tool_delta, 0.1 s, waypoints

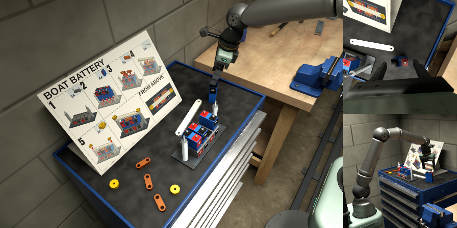R 125 525 694, -25 97 5, 22 1 98, 74. Camera 1603, -5 72 69, 100 7 0

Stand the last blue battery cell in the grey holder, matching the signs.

R495500519
